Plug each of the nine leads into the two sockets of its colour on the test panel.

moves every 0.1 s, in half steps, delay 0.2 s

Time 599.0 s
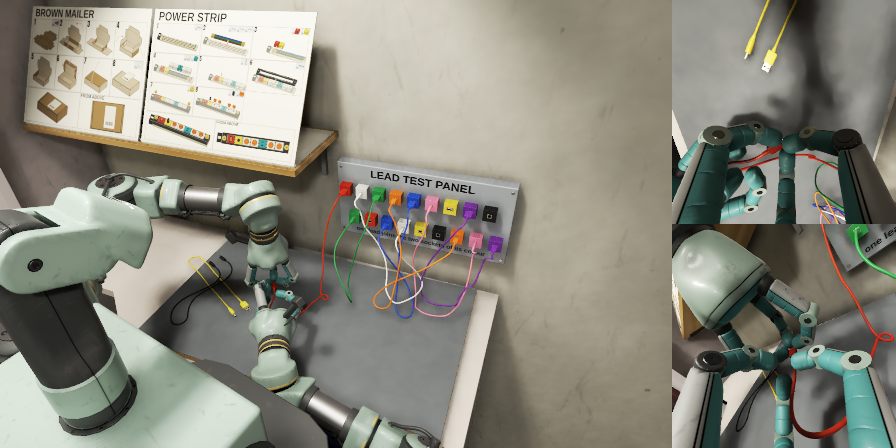C534 R456668433485499599533594506019t500483633i515508633m485509632e523677336 L457670443499599514491486599006t500507629i513496632m487497631e387609437

R504506519
R503506515
hold
R501500502
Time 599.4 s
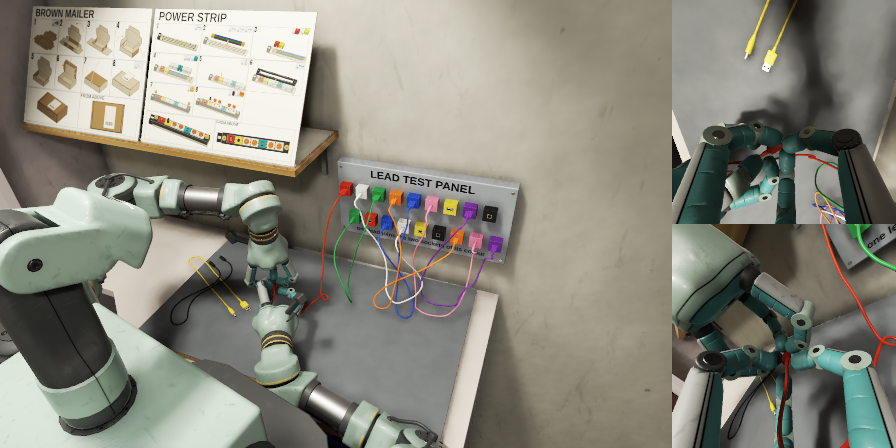C534 R457670437485499599534594506019t500483633i515508633m485509632e523676338 L456670443499599514491486599006t500507629i513496632m487497631e387609437

hold
Rt500505500i496498500m503498500
Ri495498500m504498500
Rt500505500i495497500m504498500
Rt500505500i495497500m504498500
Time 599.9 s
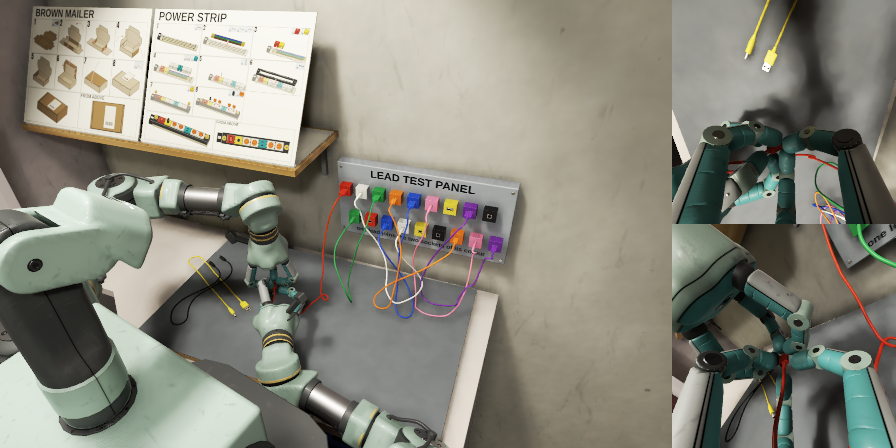C534 R457670438485499599534594506019t500483633i515508633m485509632e522676338 L457670443499599514491486599006t500507629i513496632m487497631e387609437

Rt500505500i495497500m504497500
Rt500505500i499500500m504497500
Rt500500499i498499499m500499500 Lm508501496
Rt500504497i493496495m505497496
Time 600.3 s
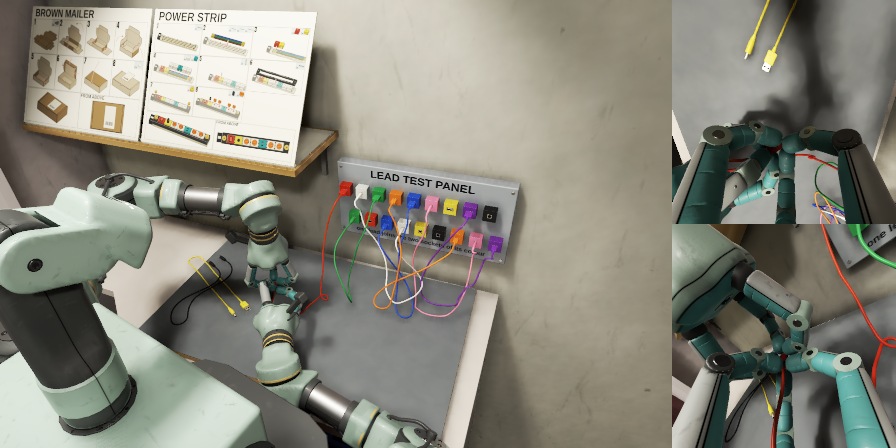C534 R457670438485499599534594506005t500490633i509505634m490506633e522675338 L456670443499599514491486599006t500507629i513497632m488497631e387609437

Rt500506496i490494493m508495494
Rt500507496i490494493m509495494
Ri490494492
Rm508495494
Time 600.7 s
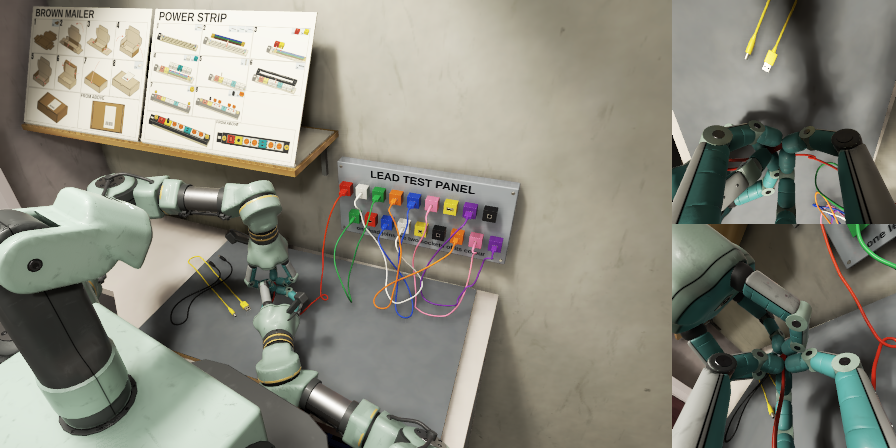C534 R457670438485499599534594506003t500492633i509505634m491505633e522676338 L456670443499599514491486599006t500507629i513496632m488497631e387609437

Rt500507495i488493491m509494493 Li491501495
Rt500508494i487492490m510494492
hold
hold
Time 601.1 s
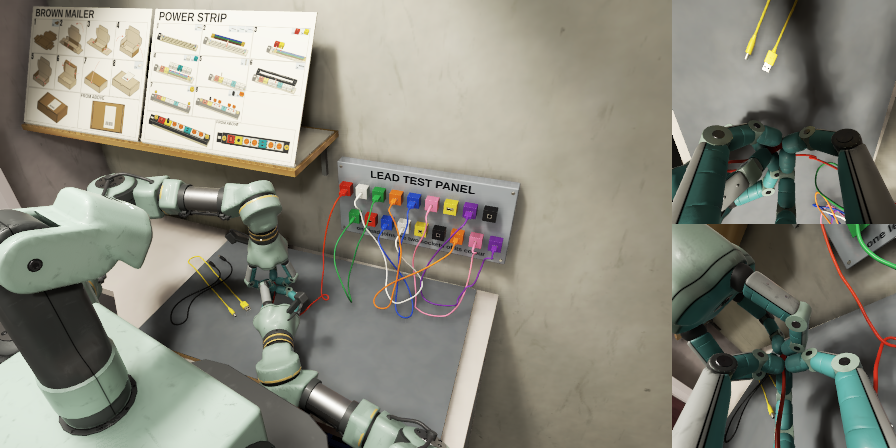C534 R457670438485499599534594506003t500492633i509505634m492505632e522676338 L456670443499599514491486599006t500507629i513496632m488497631e387609437

Lt500501500i493501495m506500496
Lt500506502i497498498m502498499
Lt500510503i502496500m496495501
Lt500511503i503495501m494494501
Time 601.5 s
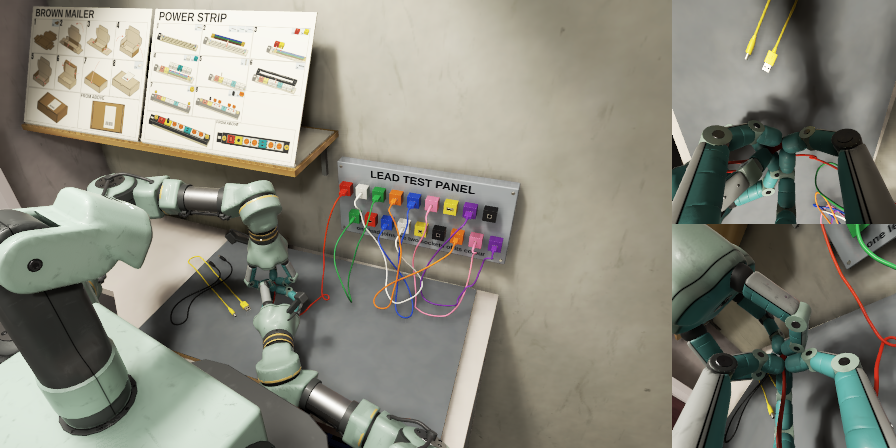C534 R457670438485499599534594506003t500492633i509505634m492505632e522676338 L456670443499599514491486599006t500507629i513496632m488497631e387609437

Li503495501m494494502
Rt500506496i490494492m508495494 Li502495501m497497501
hold
Li500499500
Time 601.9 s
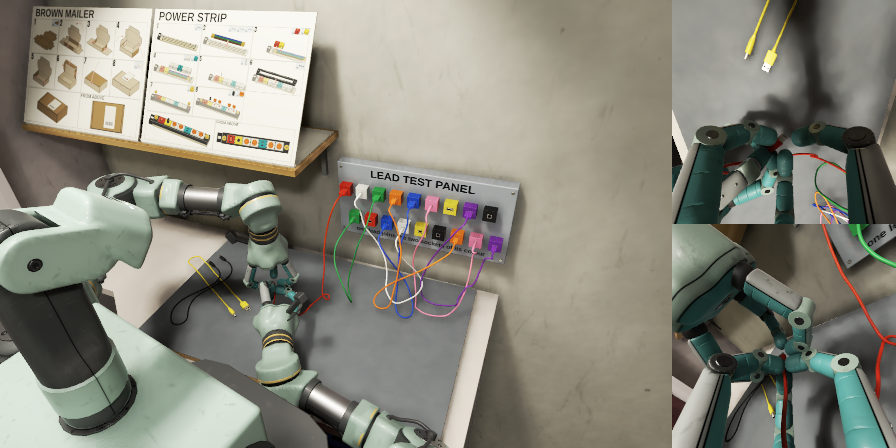C534 R457670438485499599534594506002t500492632i508505634m492505632e522676338 L457670443499599514491486599021t500519632i516492632m484492632e387609437

L500494500i500501500
L499490504
L493482513
L483474521
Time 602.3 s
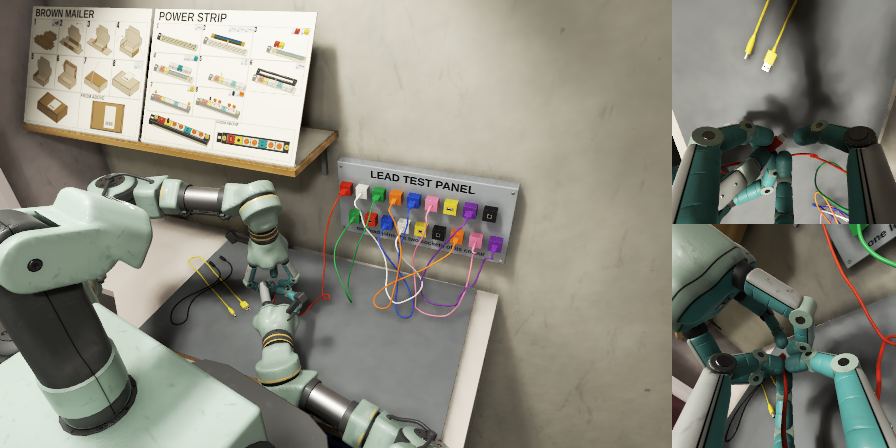C534 R457670438485499599534594506002t500492633i508505634m492505632e522676338 L457670443499599514491486599024t500520633i517489633m483491633e387609437

R505494497500502500500 L461468528
R515492499500508500500 L433468532
R533482501500516502500 L403472527494500501500
R554474506499528504500 L381478516486500499500
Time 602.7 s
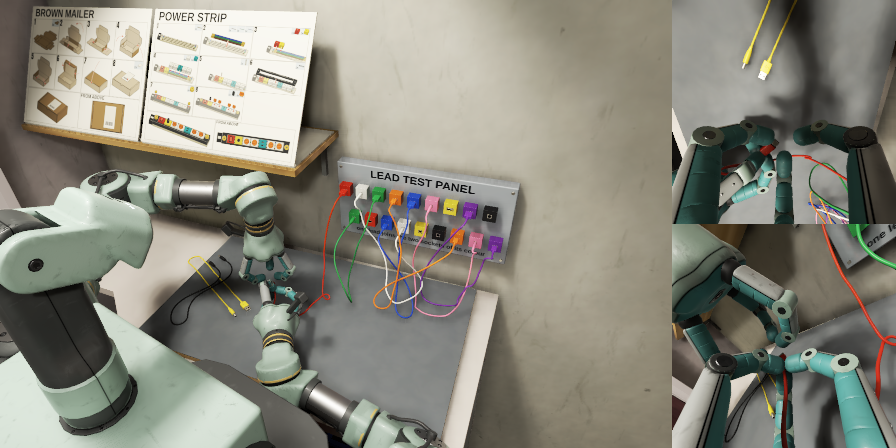C534 R457670438486499599534594506002t500492633i508505634m492505632e522676338 L453667447499599514491486599023t500520633i517490633m483491633e385607437

R577462512499540504500 L380482503480500499500
R595454514499550504500 L395488494478500499500
R609450517499556506500e469508509 L426490491480500499500
R615448518501558506500 L459494492
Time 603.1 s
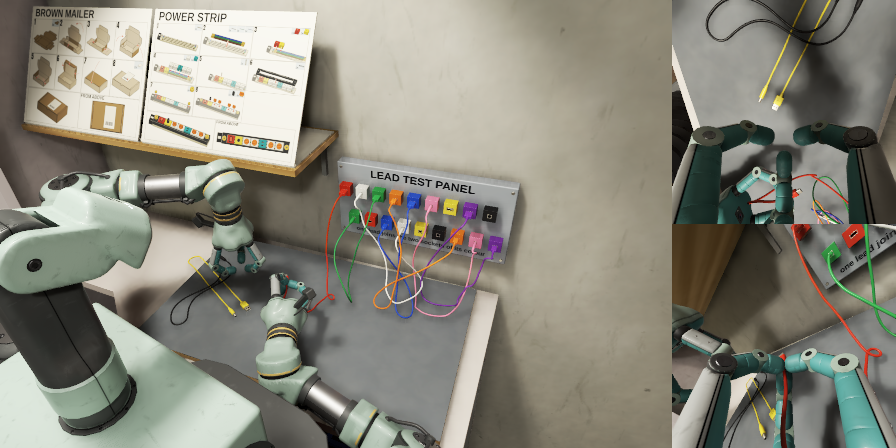C534 R466666440501499600533594500002t500492633i508505634m492505632e521677337 L435664449499600507491493599023t500520633i517490633m483491633e369605433

R615452525501554506500
R607458533501548506500
R598466547499538504500 L501496496500500500500
R586474565500526502500 L501496496
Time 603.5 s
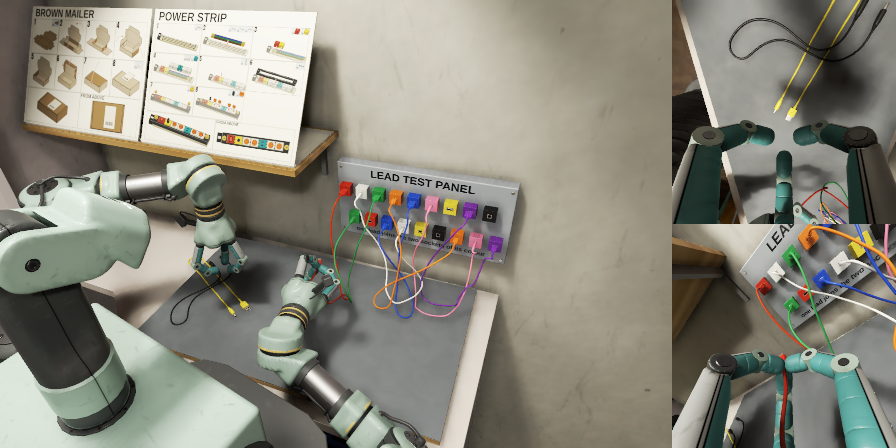C534 R483659443527500596529595492002t500492633i508505634m492505632e516678339 L428663448500600500491500600023t500520633i517490633m483491633e361606430

R575482577500516500500
R567488581
R558492577
R549496565t500507495i489493491
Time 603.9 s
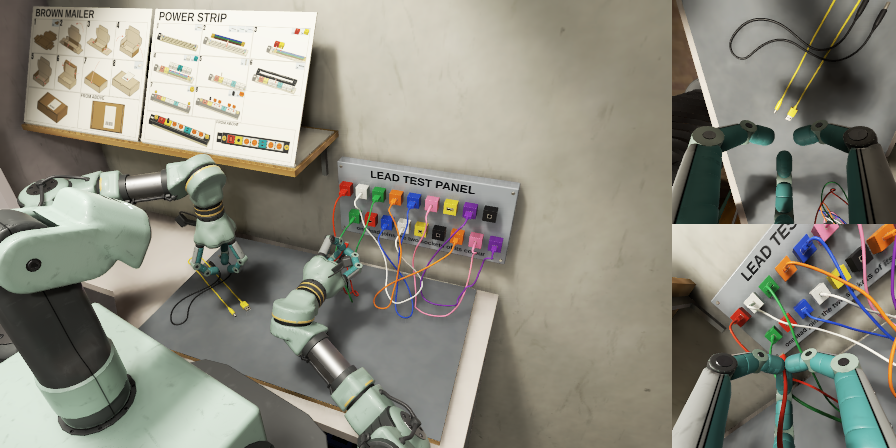C534 R499655454544501590526596487002t500492633i508505634m492505632e514673345 L428663448500600499491501600023t500520633i517490633m483491633e361606430

R536498547t500508495i488493490m510494493
R524498528t500507495i489493491m509495493
R513498513t500506496i491494492m508495494
hold
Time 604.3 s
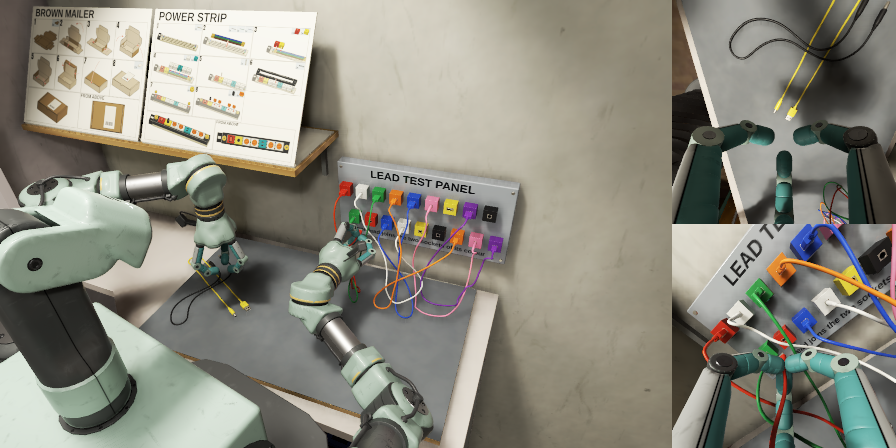C534 R506655464545501589526596486002t500492633i508505634m492505632e515666351 L428663448500600499491501600023t500520633i517490633m483491633e361606430

hold
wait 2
R505496503
R508496508498504501500
R512494517498506501500
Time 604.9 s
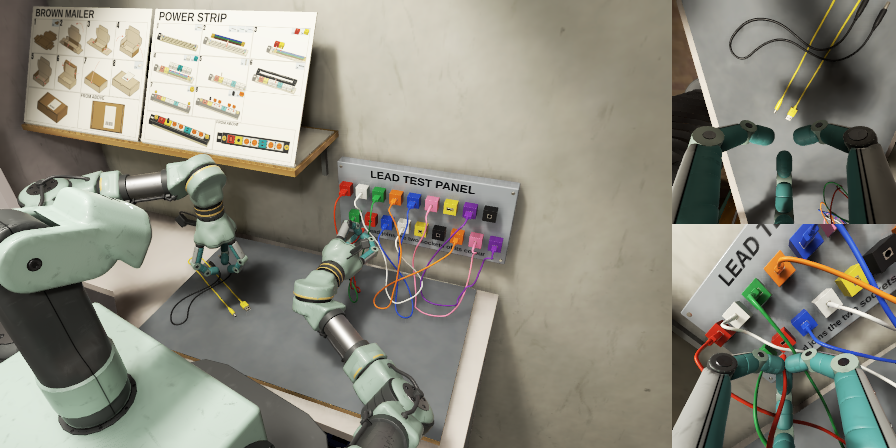C534 R508655466545501589526596486002t500492633i508505634m492505632e516665352 L428663448500600499491501600023t500520633i517490633m483491633e360606430

R515494522496508501500
R515496522496508499500
R514496518496508499500
R510496510
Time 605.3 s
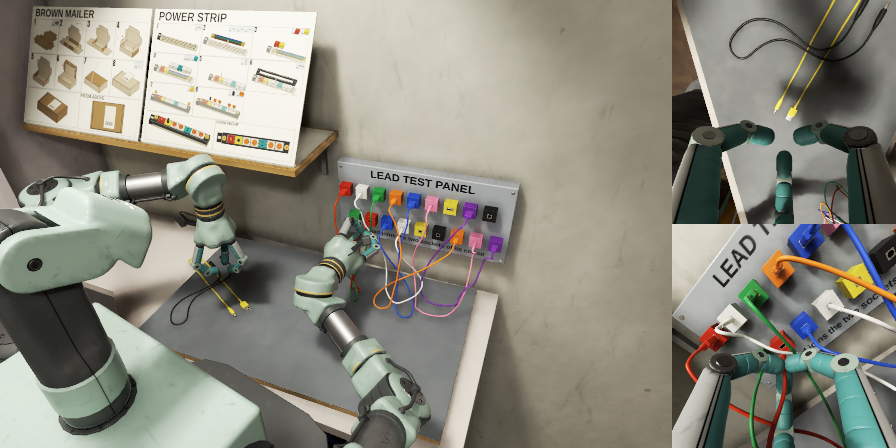C534 R509655468546502589525596485002t500492633i508505634m492505632e514663354 L428663448500600499491501600023t500520633i517490633m483491633e360606430

hold
hold
hold
hold
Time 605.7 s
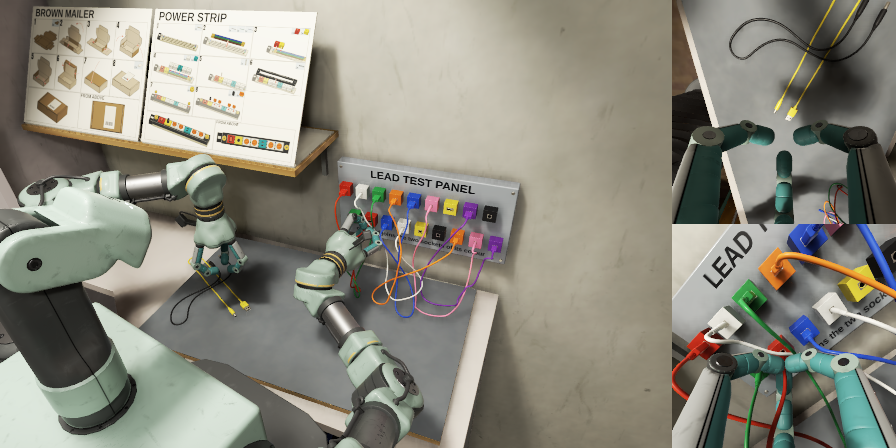C534 R511655471550503587525595482002t500492633i508505634m492505632e512660357 L428663448500600499491501600023t500520633i517490633m483491633e360606430

R500496498
R502496500
R503496503
R505496505
R503496505
R503496505i490493492
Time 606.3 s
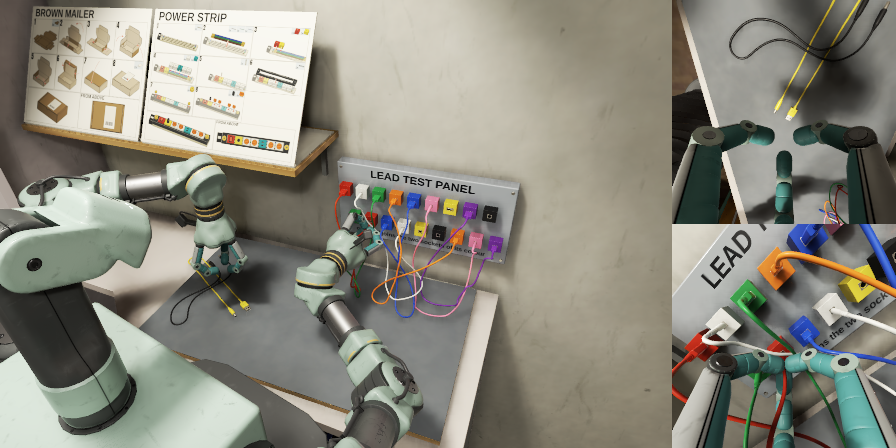C534 R512655472550503586525595482002t500492633i508505634m492505632e512660357 L428663448500600499491501600023t500520633i517490633m483491633e361606430

Rt500507495i489493491m509494493
Rt500508495i488492490m510494492 L500498498
Rt500508494i487492489m511493491
hold
hold
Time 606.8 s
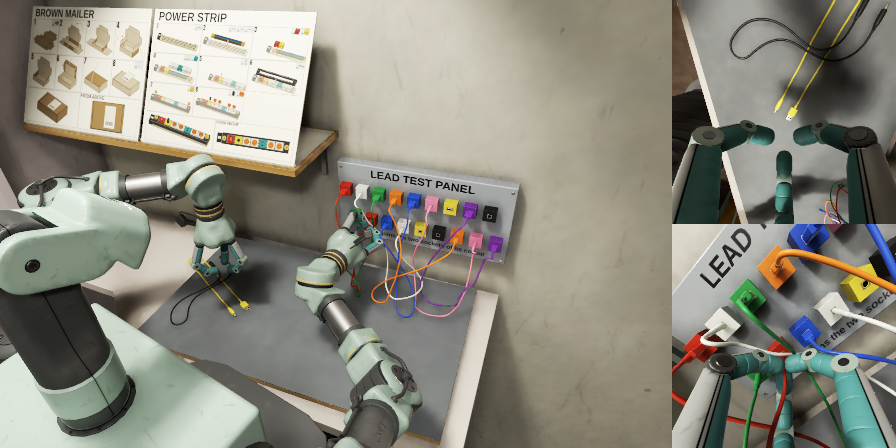C534 R512655472550503587525595482002t500492632i508505634m492505632e512659357 L428663448500600499491501600023t500520633i517490633m483491633e361606430

R505496505t500513490i482489482m517490485
R506496508t500518485i475485473m523486477
R509496514t500519484i475485472m523486476
R512496519
R513496522
R513496522
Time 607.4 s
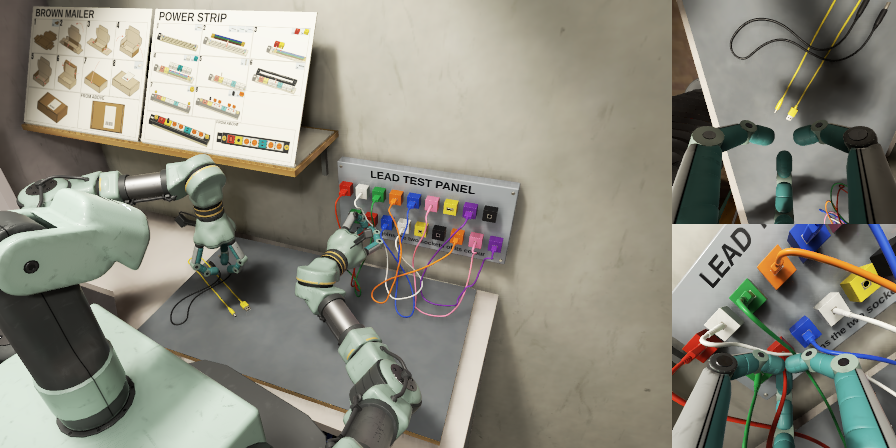C534 R512655473550503586525595482003t500492632i508506634m492505632e512659358 L428663448500600500491500600023t500520633i517490633m483491633e361606430

R512498517
hold
hold
hold
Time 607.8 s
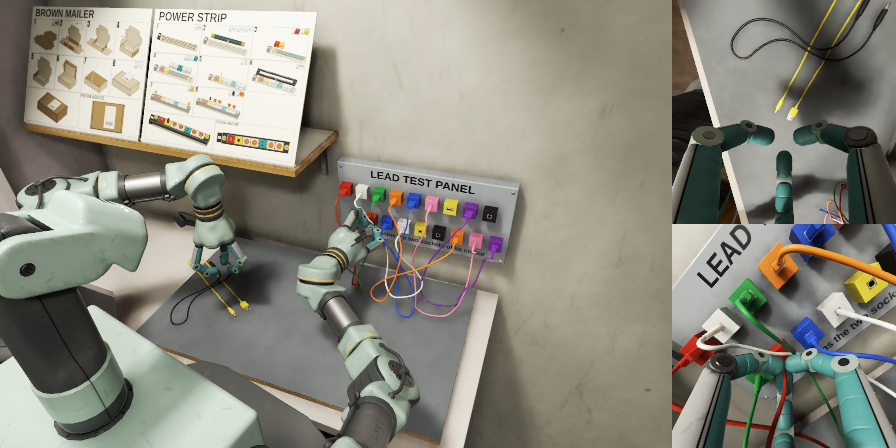C534 R512655474550503587525595482003t500493631i508506634m492506632e511658359 L428663448500600500491500600023t500520633i517490633m483491633e361606430

hold
hold
hold
hold
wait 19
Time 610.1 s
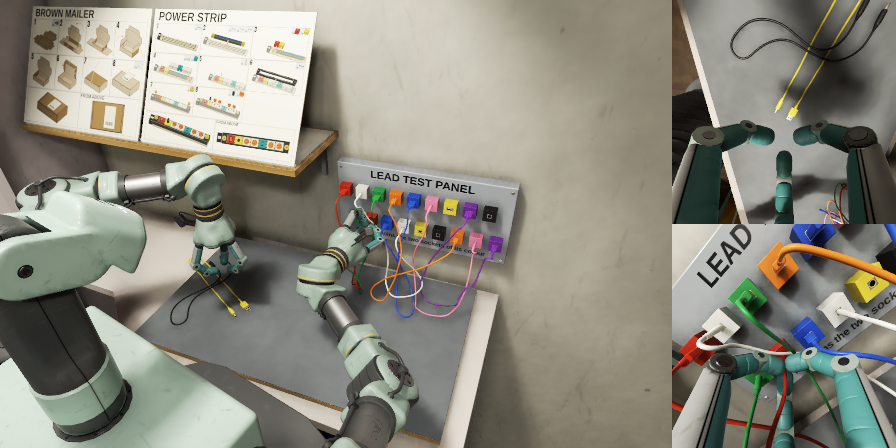C534 R512655474550503587525595482003t500493631i509505634m492506631e511657359 L428663448500600500491500600023t500520633i517490633m483491633e361606430

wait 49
R508498508 L490506508502494500500t500498499i498502499m502501499
R506498501t500518487m523485478 L474516515502488500500t500496498i495503497m505503497
R504498499t500512491i480489481m517489485 L446534529506474501500t500499500i498501499m502501499
R504498499t500499497i494497492m504497495 L421548539508464502500i500500501m499499501
R501498494t500491501i505503498m494503501 L401560547510454502500
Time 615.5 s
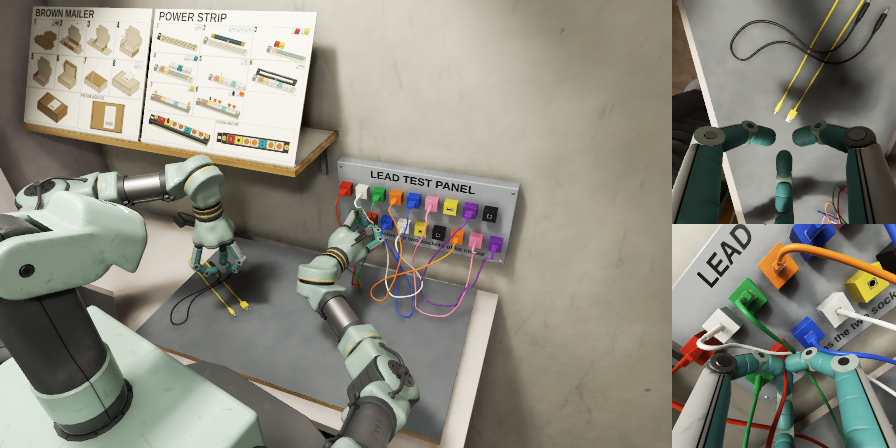C534 R512655474550503587525595482003t500493631i509505634m492506631e511658359 L427664449500600500489500599019t500518632i515491632m485492632e360606430

R497496487501500502500t500489502i507505499m492504502 L394564551511450505500
R488492471507496512500t500489503i508506500m491505503 L397564556511448505500
R482488453515494522500t500495502i507505501m495503502 L410560561511448505500
R475484433525490534500t500500501i504502500m499501500 L443548577511448507500e509512506
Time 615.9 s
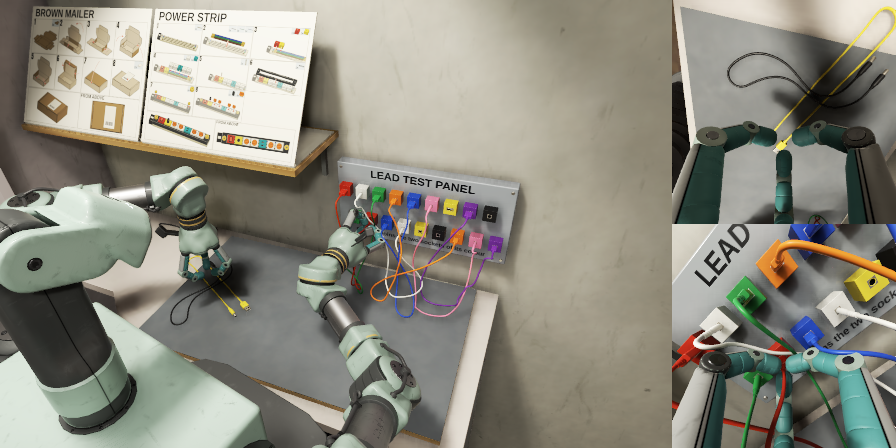C534 R512655474550503587525595482012t500485631i512506632m488507631e512658358 L413673457498600504467496594020t500518632i515491633m484491632e350610425

R468480417527488541500t500502500i500500501 L480534594511452507500
R459476400523488534500i498499500 L519518613509460506500
R458476388515492524500t500500499i499499500m499500500 L543508623507470504500
R470478380507492512500t500499500e520558433 L557504626503482503500
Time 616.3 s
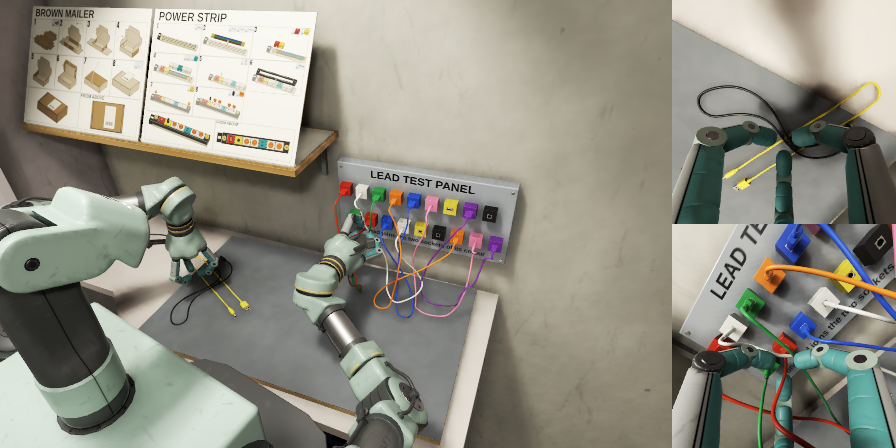C534 R508654465545502589510599493023t500481633i518510632m484510633e514666352 L402682468494599508442490581020t500518632i515491633m484491632e348613424

R494482375503492507500e539548427 L559500618
R535488377500486502500e578532411 L550498596502496500500
R569496378496482501500e608516396 L538498568
R593500380494478501500m501500500e635496379 L522496538
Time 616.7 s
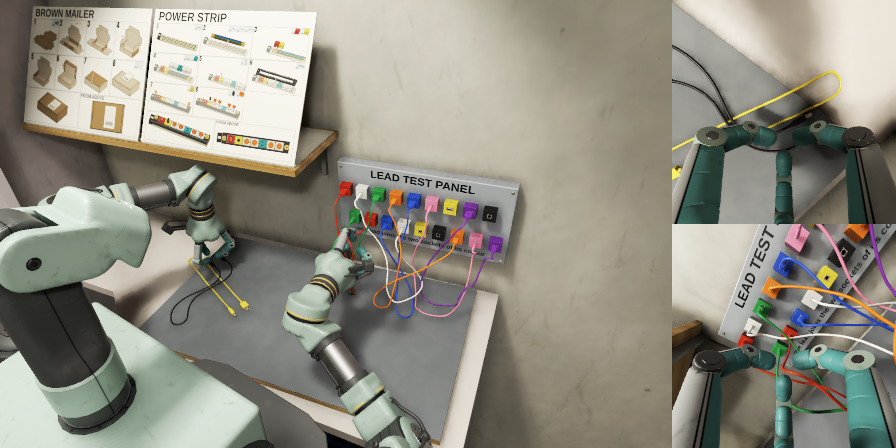C534 R503650448541501591499600499022t500481633i517509632m483510633e517676341 L409684489491599509432487572020t500518632i515491633m484491632e366614432

R604502380494476501500
R606504381492476500500
R607502383492476500500
R607502383491476502500
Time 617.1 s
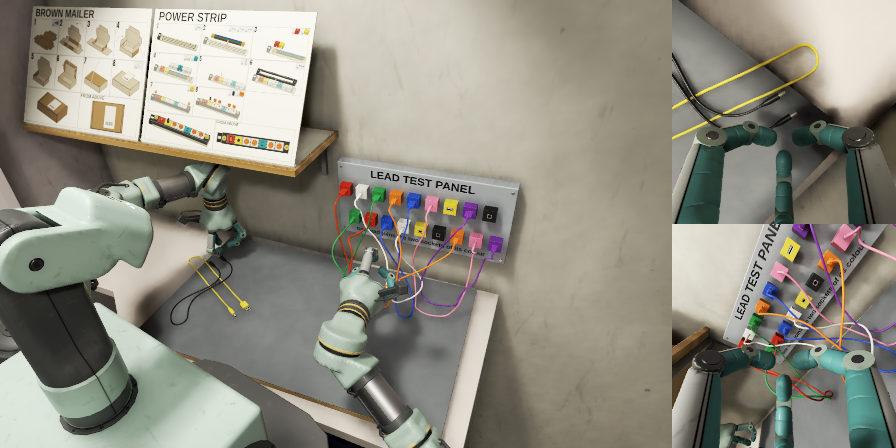C534 R515651429530504595499600496022t500481633i517509632m483510633e536678322 L413684498490599509431487572020t500518632i515491633m484491632e377615436

R609502384493476503500
R607502385493476503500
R601504392493478503500
R582502410494482501500
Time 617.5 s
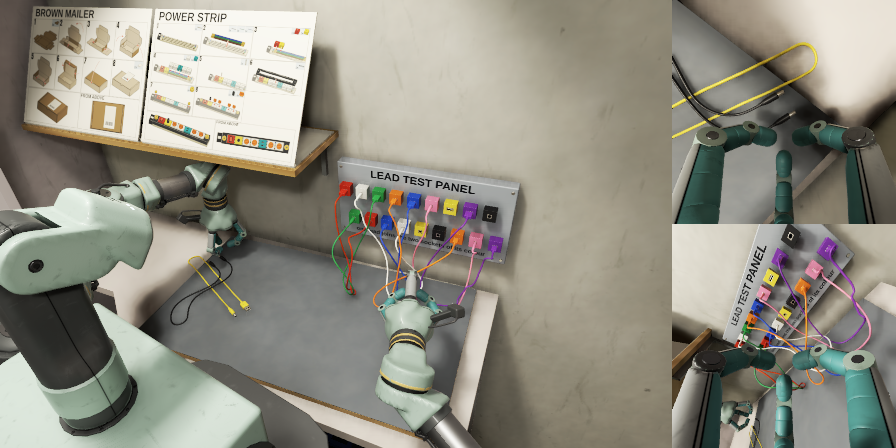C534 R532652411518508598499600492022t500481633i517509632m484510633e558667296 L413684498491599510432487572020t500518632i515491633m484491632e377615436

R561500432496486501500
R536498459
hold
hold
